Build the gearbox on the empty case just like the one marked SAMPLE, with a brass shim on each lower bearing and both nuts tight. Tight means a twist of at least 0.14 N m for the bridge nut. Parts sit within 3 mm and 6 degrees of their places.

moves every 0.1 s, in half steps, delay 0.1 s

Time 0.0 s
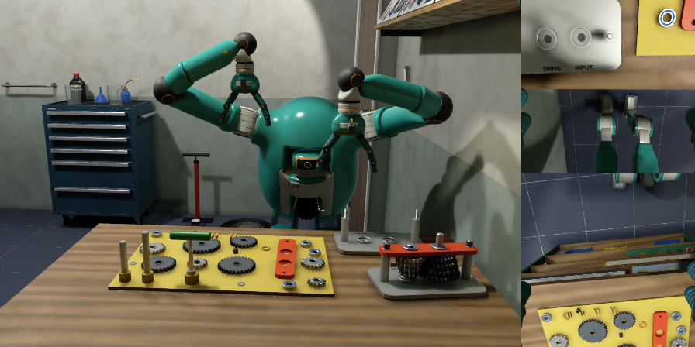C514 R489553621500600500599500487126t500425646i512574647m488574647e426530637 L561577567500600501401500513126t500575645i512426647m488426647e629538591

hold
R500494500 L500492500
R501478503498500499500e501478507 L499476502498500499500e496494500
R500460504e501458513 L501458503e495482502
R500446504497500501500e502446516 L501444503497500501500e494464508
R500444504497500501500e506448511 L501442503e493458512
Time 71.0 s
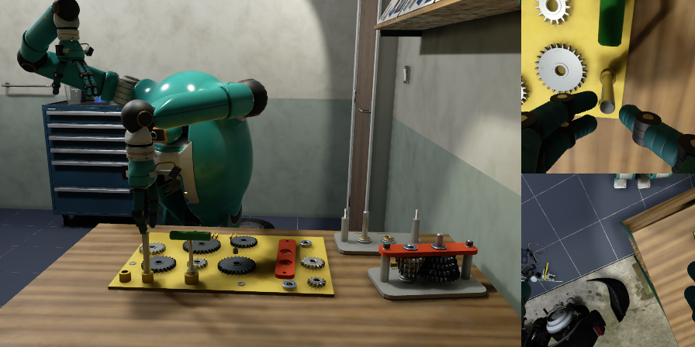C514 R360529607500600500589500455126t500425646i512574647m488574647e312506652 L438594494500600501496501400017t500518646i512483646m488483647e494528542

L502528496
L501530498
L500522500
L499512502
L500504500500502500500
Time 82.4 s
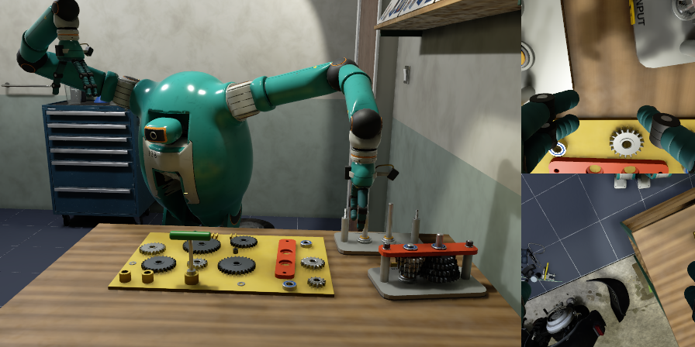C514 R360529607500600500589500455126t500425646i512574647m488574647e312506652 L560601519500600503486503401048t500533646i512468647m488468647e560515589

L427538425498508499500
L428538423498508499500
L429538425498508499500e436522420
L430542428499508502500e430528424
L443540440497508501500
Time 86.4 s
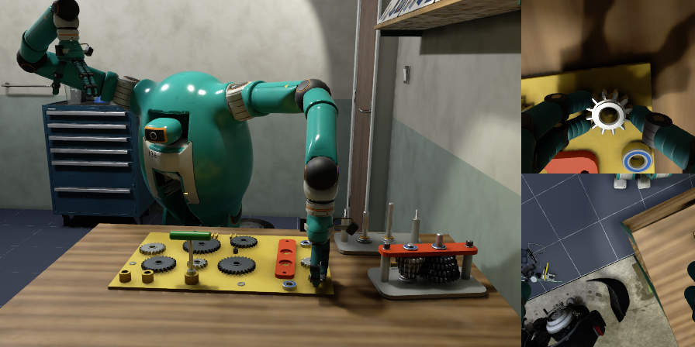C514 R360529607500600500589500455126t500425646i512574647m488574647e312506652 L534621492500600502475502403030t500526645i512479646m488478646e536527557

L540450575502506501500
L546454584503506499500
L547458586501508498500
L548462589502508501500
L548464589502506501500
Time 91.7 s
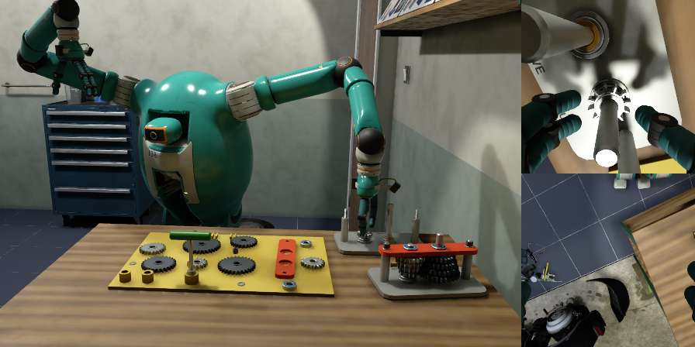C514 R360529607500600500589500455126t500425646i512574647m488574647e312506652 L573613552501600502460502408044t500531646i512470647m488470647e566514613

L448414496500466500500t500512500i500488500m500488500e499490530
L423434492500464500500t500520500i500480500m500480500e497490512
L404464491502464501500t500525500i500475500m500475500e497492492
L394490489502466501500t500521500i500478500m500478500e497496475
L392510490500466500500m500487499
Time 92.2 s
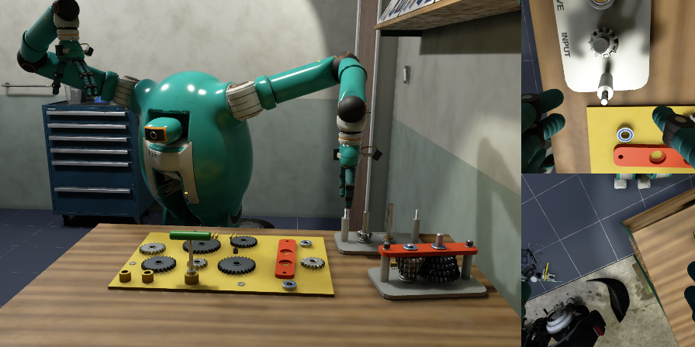C514 R360529607500600500589500455126t500425646i512574647m488574647e312506652 L557594551501600502489502401082t500551646i512451647m488451647e566511619

L392520488500464500500m500494499
L392526490499464502500
L392528490497464501500
L392526490497464501500
L392526490497464501500
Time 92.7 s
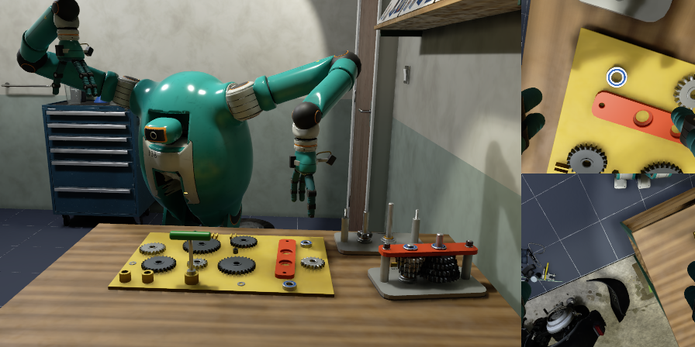C514 R360529607500600500589500455126t500425646i512574647m488574647e312506652 L527599548500600502522502402108t500563646i512437647m488438647e564510605

L392526488500464500500
L392526488500464500500
L393526491499464502500
L392526490499464502500
L393528491499466502500e438522409
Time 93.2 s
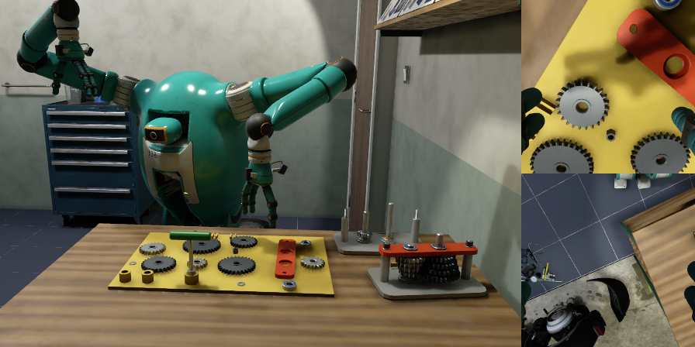C514 R360529607500600500589501455126t500425646i512574647m488574647e312506652 L498606546500600502552501415108t500563646i512437647m488438647e555515580

L392528490499466502500
L394528489497464501500
L402534492500466500500
L424534495499478502500
L450530495499488502500
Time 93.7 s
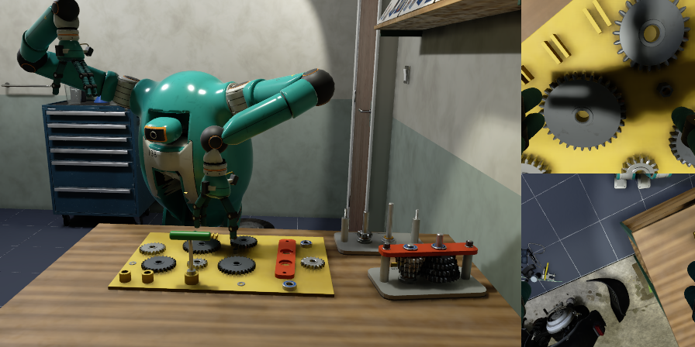C514 R360529607500600500589500455126t500425646i512574647m488574647e312506652 L470614543500600502576501436108t500563646i512437647m488438647e535523558

L477518497
L492506499
hold
hold
L500512504
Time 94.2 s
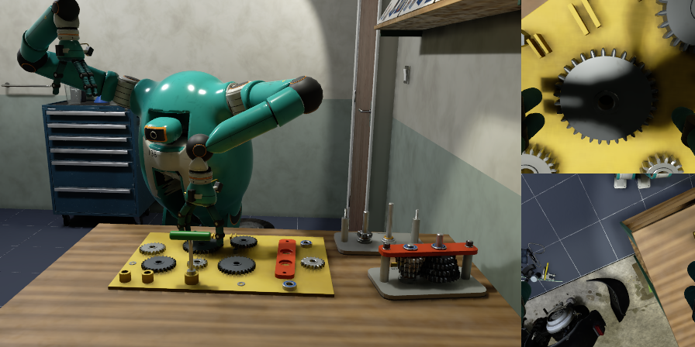C514 R360529607500600500589500455126t500425646i512574647m488574647e312506652 L463619543499600501580502440108t500563646i512437647m488438647e529527553

L500524506
L500528504500498500500e490508494
L500524500
L500514500
hold
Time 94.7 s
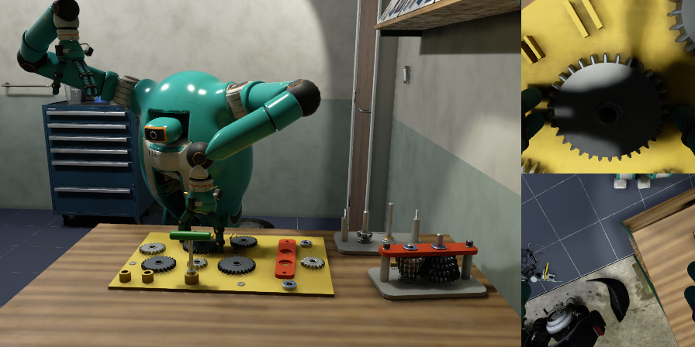C514 R360529607500600500589500455126t500425646i512574647m488574647e312506652 L463624544499600501580502440109t500563646i512437647m488438647e528528552

hold
Lt500495500i500503500m500504500
Lt500494500i500504500m500505500
Lm500505500
Lt500496500i500505500m500505500
Li500505500m500505500
Lt500497500i500505500m500506500
Lt500496500i500505500m500506500
Li500506500m500501500
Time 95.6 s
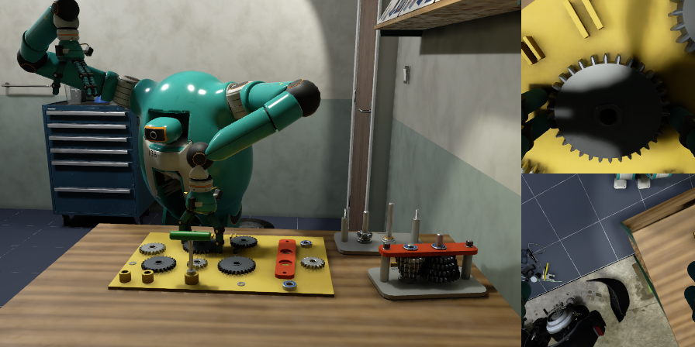C514 R360529607500600500589500455126t500425646i512574647m488574647e312506652 L463624544499600501580502440098t500559645i512443646m488445646e528529552

Lt500499500i500506500
Lt500501500i500506500
Lt500499501i500502501m500502501
Lt500490501i500507501m500509501
Lt500480501i500514501m500515501
Lt500475500i500519500m500519500
Lm500519500
Lt500476499i500519500m500520500
hold
Li500519500m500519500
hold
L502502501
L502492501
L506480502501502498500
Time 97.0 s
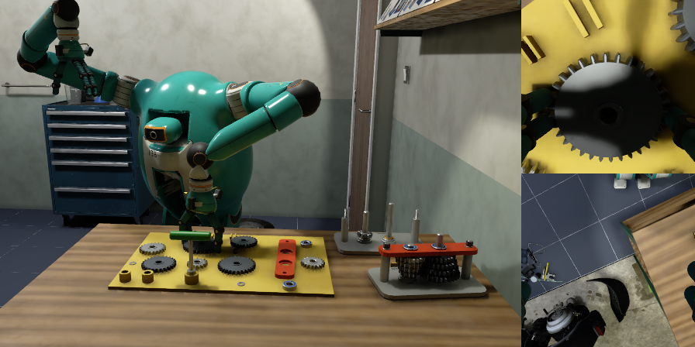C514 R360529607500600500589500455126t500425646i512574647m488574647e312506652 L463624544499600501580502440091t500556646i512447646m488447647e528529552

L523460501500506500500
L547446502500512500500
L578444506500518500500
L596452507500520500500
L607462507500522500500
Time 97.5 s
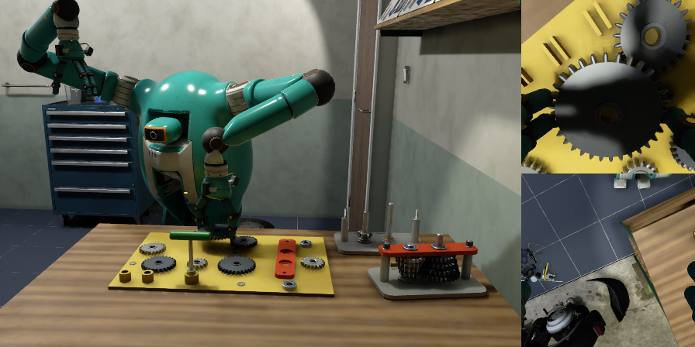C514 R360529607500600500589500455126t500425646i512574647m488574647e312506652 L475613544499600501574502432091t500556646i512447646m488447647e538522560

L609468508501522498500
L607470509501522498500
L607470507500522500500
L609472508501524498500
L609472508501524498500
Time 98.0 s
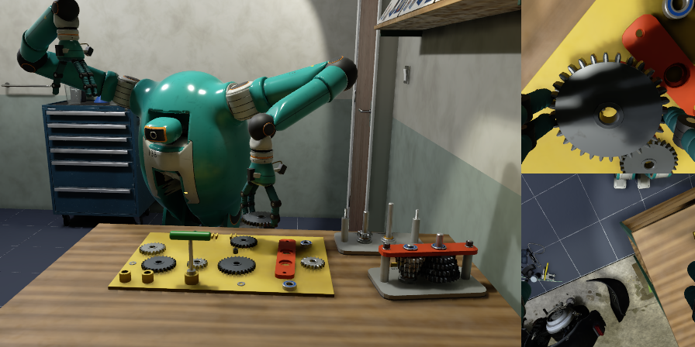C514 R360529607500600500589500455126t500425646i512574647m488574647e312506652 L505605546499600501558501419091t500556646i512447646m488447647e557514584

L607472507501522498500e531488588
L607472507500522500500e524494583
L609470508500522500500e516494576
L609470508501522498500e511492567
L608472510501524498500e507496557
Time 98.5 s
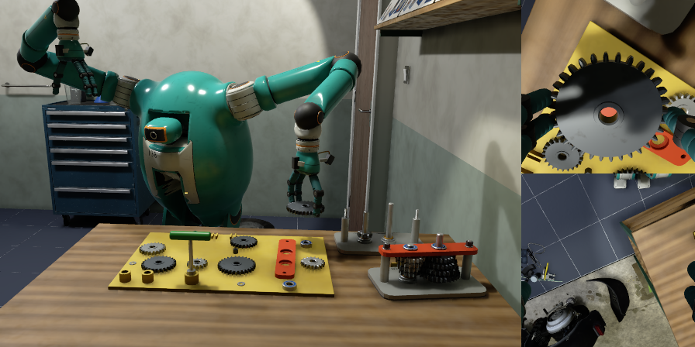C514 R360529607500600500589500455126t500425646i512574647m488574647e312506652 L534598548499600501540501408091t500556646i512447646m488447647e564511607

L607470507500524500500e505500550
L607470507500522500500e505502541
L605472507498522499500e502502531
L607474509501524498500e502504522
L607476509501524498500e502506512
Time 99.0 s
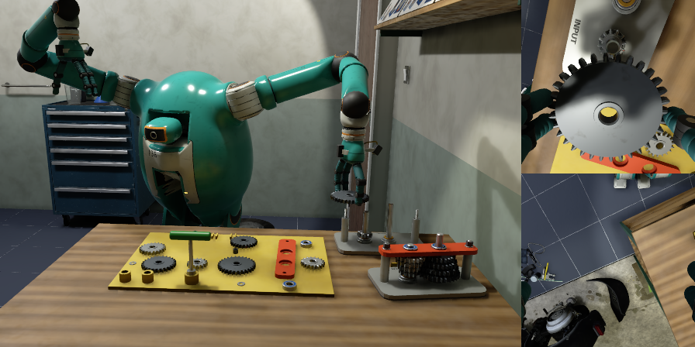C514 R360529607500600500589500455126t500425646i512574647m488574647e312506652 L563591550499600501520501402091t500556646i512447646m488447647e566510620

L607484507500522500500e503508503
L603496508500520500500e503510493
L576514505499514497500
L544526503499508497500
L518518499
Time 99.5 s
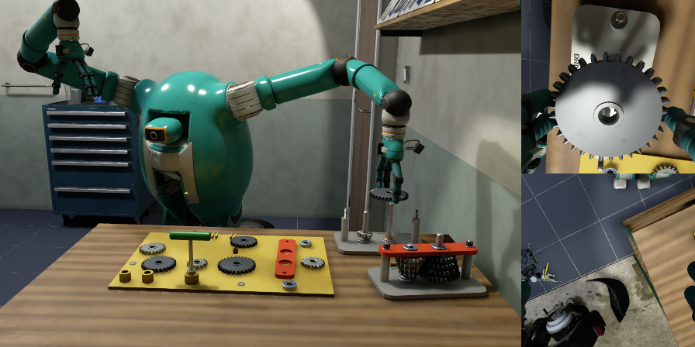C514 R360529607500600500589500455126t500425646i512574647m488574647e312506652 L588591552500600501503501400091t500556646i512447646m488447647e567513620

hold
hold
hold
hold
L498502499
L496508498
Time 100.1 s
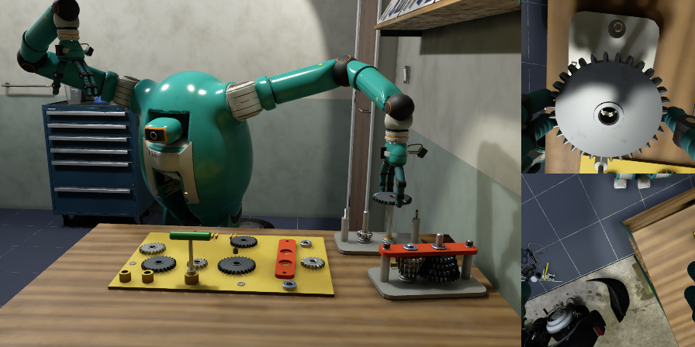C514 R360529607500600500589500455126t500425646i512574647m488574647e312506652 L590593552500600501502501400091t500556646i512447646m488447647e567513619

L496510498
L498508499
L500504500
hold
hold
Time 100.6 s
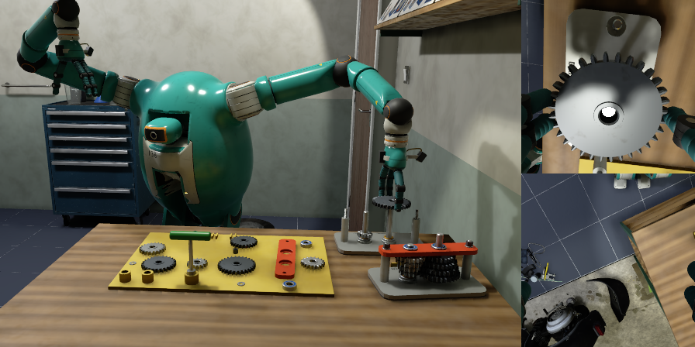C514 R360529607500600500589500455126t500425646i512574647m488574647e312506652 L589596551500600501502501400091t500556646i512447646m488447647e567514618

L499516502
L499536502
L500550500
L500554500e503514482
L502554501e501516481
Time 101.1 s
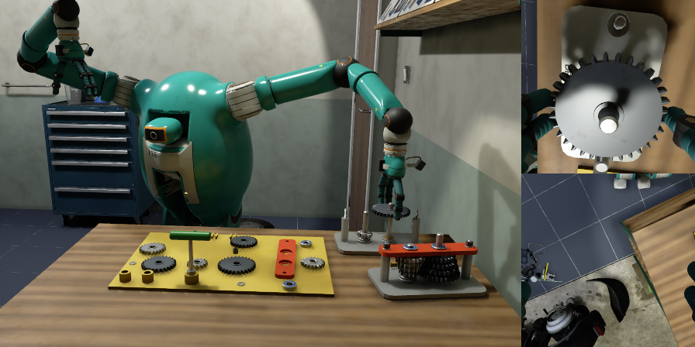C514 R360529607500600500589500455126t500425646i512574647m488574647e312506652 L589603552500600501502501400091t500556646i512447646m488447647e567514615

L501550503e500512478
L499538502e498504478
L498524499e499498482
L500520500e497496481
L499520502t500482500i500514500m500514500e496498483
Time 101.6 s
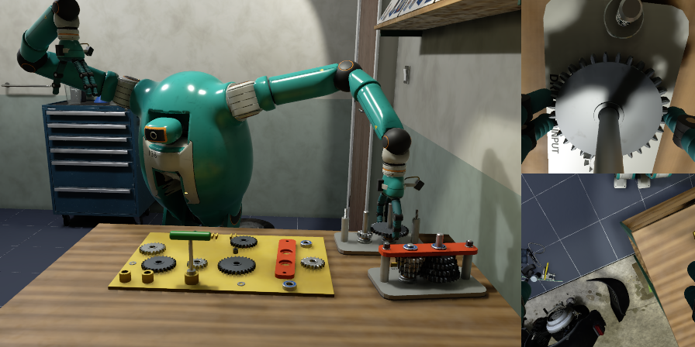C514 R360529607500600500589500455126t500425646i512574647m488574647e312506652 L589616552500600501502501400091t500556646i512447646m488447647e567517610

L500512500t500494500i500505500m500505500
Lt500501500i500499500m500499500
Lt500502500i500498500m500498500
Lt500503500i500497500m500497500
Lt500503500i500496500m500496500
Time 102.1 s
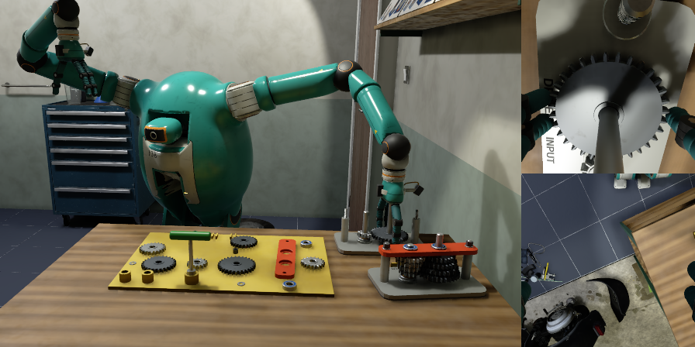C514 R360529607500600500589500455126t500425646i512574647m488574647e312506652 L589619552500600501502501400096t500558645i512445646m488445646e566517607

Lt500504500i500495500m500495500
hold
Lt500501500
hold
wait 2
L500474500
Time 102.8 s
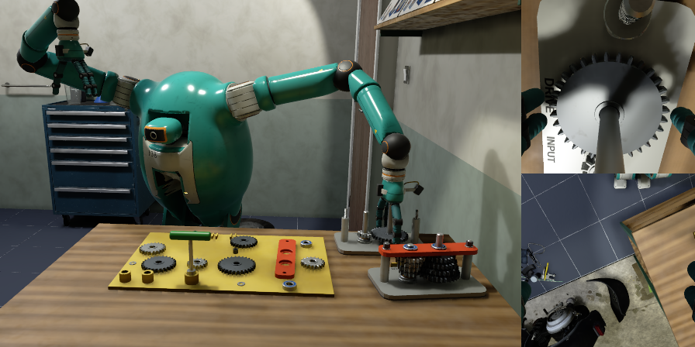C514 R360529607500600500589500455126t500425646i512574647m488574647e312506652 L589618552500600501502501400105t500562645i512440646m488440647e566517607

L497446501
L489422500500496500500
L476408495500492500500
L453414487500490500500e498482532
L430430480502490501500t500494500i500505500m500504500e499488519
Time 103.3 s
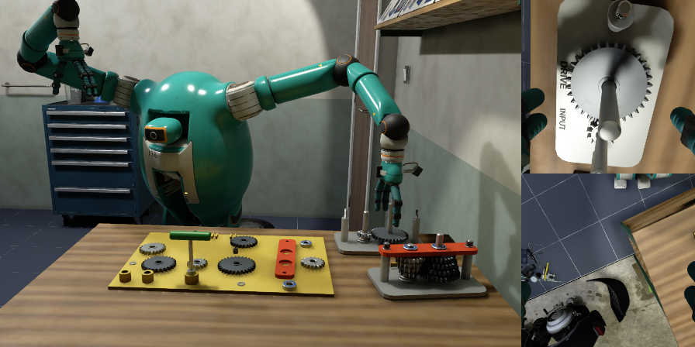C514 R360529607500600500589500455126t500425646i512574647m488574647e312506652 L587603551500600500505500400105t500562645i512440646m488440647e566512615

L412458472502492501500t500486500i500513500m500512500
L402482470500492500500t500488500i500513500m500512500
L396504468500492500500t500492500i500513500m500512500
L398514469499490502500t500496500i500513500m500512500
L398520469499490502500t500497500i500506500m500511500
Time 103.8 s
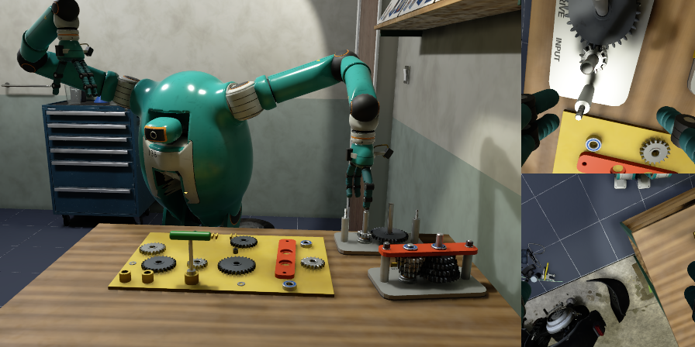C514 R360529607500600500589500455126t500425646i512574647m488574647e312506652 L563593544501600501513501401079t500549645i512453646m488452647e565509614

L398522469500492500500t500494500i500505500m500505500e493512448
L398524469502492501500t500492500i500503500m500504500
L398522469502490501500t500502500i500501500m500501500
L398522469501490503500t500496500i500507500m500507500
L396522468499490502500i500502500m500501500
